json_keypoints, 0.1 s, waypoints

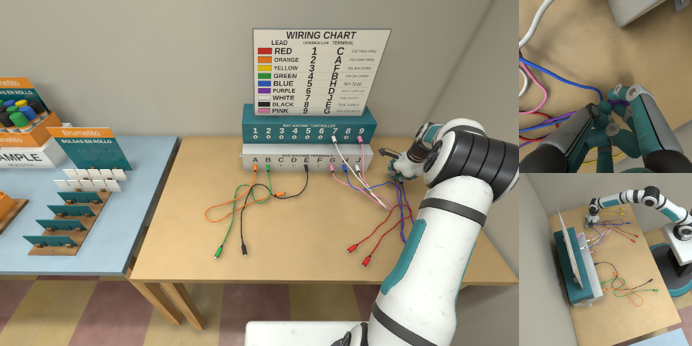R 669 -347 876, 21 -4 -98, 12 -99 7, 20, tips 0 24 107, 19 -7 146, 12 16 146, 5 -9 126, 23 9 80. Base. Head 0 45. Camera 24 185 1557, 71 0 -71, 0 -100 0
{"arm": {"points": [643.7, -341.9, 992.9, 666.5, -326.8, 874.3, 671.2, -366.8, 877.0], "thumb": [0.0, 24.1, 106.8], "index": [19.3, -7.2, 145.6], "middle": [11.6, 15.8, 146.4], "ring": [5.1, -9.4, 126.1], "little": [22.9, 9.1, 79.6]}, "base": [0.0, 0.0, 0.000], "head": [0.001, 0.785]}

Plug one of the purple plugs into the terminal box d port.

{"arm": {"points": [623.5, -336.8, 1013.0, 642.1, -315.0, 894.2, 655.6, -358.6, 897.1], "thumb": [0.0, 27.8, 100.0], "index": [16.1, -0.5, 143.1], "middle": [12.1, 7.9, 143.3], "ring": [11.9, -16.0, 114.9], "little": [20.8, 6.3, 93.2]}, "head": [-0.007, 0.791]}
